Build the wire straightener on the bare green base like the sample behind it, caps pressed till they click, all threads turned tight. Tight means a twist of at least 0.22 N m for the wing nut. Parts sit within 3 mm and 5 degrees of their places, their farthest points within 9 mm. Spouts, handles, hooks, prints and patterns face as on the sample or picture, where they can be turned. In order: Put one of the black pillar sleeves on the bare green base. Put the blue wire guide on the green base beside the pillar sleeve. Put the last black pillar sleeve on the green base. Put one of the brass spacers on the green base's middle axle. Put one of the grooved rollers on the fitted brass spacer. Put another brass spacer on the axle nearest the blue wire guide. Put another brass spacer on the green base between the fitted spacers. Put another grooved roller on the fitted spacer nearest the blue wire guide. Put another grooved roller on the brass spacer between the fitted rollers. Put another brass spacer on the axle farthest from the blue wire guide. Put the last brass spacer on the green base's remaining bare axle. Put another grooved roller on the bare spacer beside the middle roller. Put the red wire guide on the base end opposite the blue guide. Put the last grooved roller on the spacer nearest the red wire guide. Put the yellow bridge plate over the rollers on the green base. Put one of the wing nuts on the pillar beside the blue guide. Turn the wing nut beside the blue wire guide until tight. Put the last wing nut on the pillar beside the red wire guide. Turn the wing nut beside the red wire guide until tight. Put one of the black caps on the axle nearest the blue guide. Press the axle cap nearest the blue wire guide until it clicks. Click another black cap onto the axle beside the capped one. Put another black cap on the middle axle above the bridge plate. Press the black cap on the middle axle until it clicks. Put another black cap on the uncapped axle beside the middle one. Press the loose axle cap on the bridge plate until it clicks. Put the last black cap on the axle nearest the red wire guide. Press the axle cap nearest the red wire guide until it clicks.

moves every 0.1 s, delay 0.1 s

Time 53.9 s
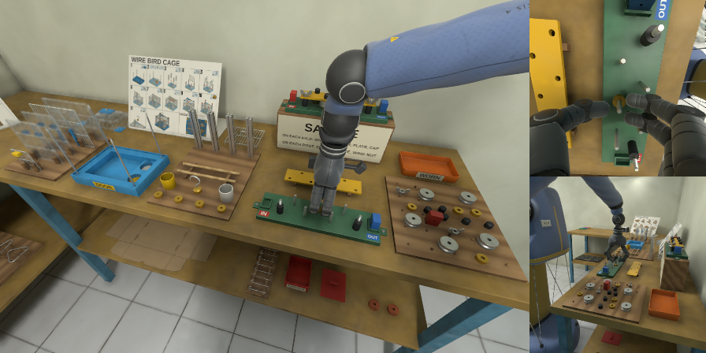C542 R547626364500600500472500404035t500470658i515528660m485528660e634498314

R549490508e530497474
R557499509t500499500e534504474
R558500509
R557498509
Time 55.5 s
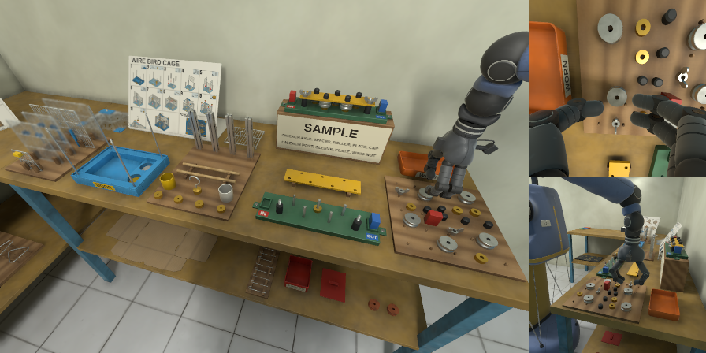C542 R629630377499600499472499404041t500468658i515530660m485531660e668505283

R498501499501500499500
hold
hold
R498504500
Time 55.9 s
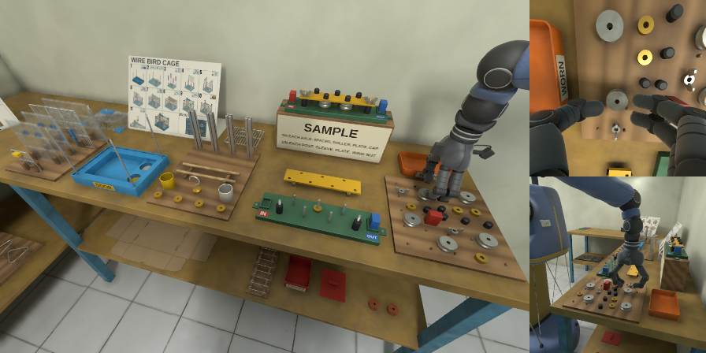C542 R629631377500600500472500404041t500468658i515530660m485531660e668506283

R498509501
R499511500
R499510499
R499506499
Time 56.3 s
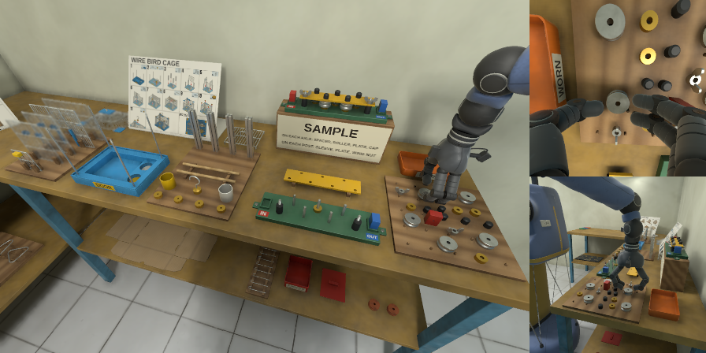C542 R629636377500600500472500404041t500468658i515530660m485531660e669508284

hold
hold
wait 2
Rt500505501i500495500m500495500
Rt500506501
